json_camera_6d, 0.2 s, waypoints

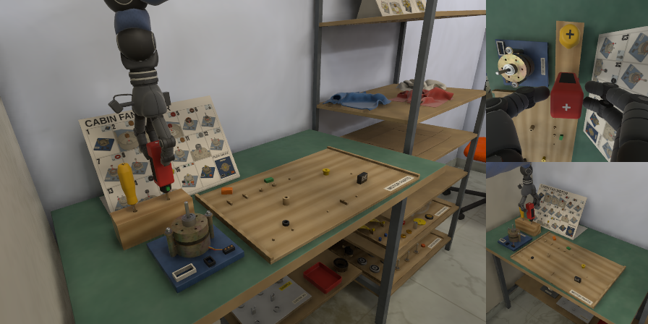R -204 -10 724, 8 92 38, -58 -27 77, 56, tips 0 -40 164, 15 38 166, -15 39 166. Base. Camera 445, -7 -92 -39
{"arm": {"position": [-0.204, -0.010, 0.724], "rotation": [-0.810, 0.280, -0.515, -0.581, -0.271, 0.768], "gripper": 0.056, "thumb": [0.000, -0.040, 0.164], "index": [0.015, 0.038, 0.166], "middle": [-0.015, 0.039, 0.166]}, "base": [0.000, 0.000, 0.000]}

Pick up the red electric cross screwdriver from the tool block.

{"arm": {"position": [-0.202, 0.018, 0.736], "rotation": [-0.811, 0.279, -0.515, -0.581, -0.275, 0.766], "gripper": 0.056, "thumb": [0.000, -0.039, 0.164], "index": [0.015, 0.038, 0.166], "middle": [-0.015, 0.039, 0.166]}, "base": [0.000, 0.000, -0.001]}
